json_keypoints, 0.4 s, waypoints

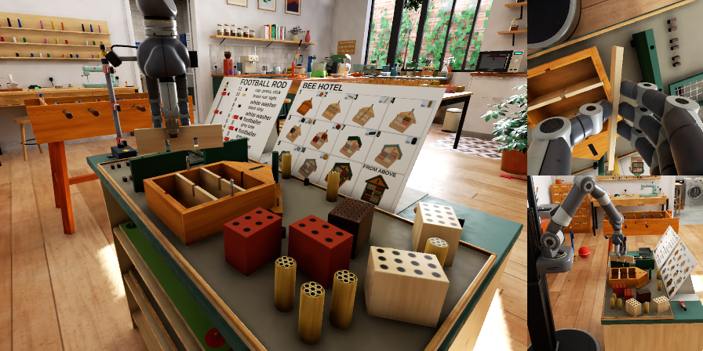R 491 247 187, 6 11 -99, 45 88 13, 5, tips 0 -15 175, 30 13 178, 0 13 177, -30 12 177. Camera 186 -328 309, 67 65 -36, 69 -72 0
{"arm": {"points": [483.8, 233.3, 305.7, 485.9, 235.8, 185.1, 497.1, 257.5, 188.2], "thumb": [0.0, -15.0, 175.2], "index": [30.3, 12.8, 177.9], "middle": [0.0, 12.8, 177.1], "ring": [-30.3, 11.9, 177.5]}}

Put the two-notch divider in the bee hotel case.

{"arm": {"points": [486.2, 150.8, 289.2, 486.7, 156.3, 168.9, 490.6, 175.8, 171.5], "thumb": [0.0, -9.1, 173.2], "index": [30.3, 8.7, 176.8], "middle": [0.0, 10.9, 176.1], "ring": [-30.3, 8.4, 175.9]}}
